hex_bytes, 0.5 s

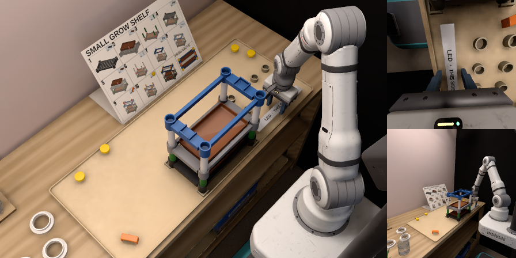R 296 1239 918, 0 100 0, -73 0 68, 46. Base. Camera 1286, 0 83 55, 100 0 0

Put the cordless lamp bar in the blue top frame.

7F97FA8EB800800800940800800800
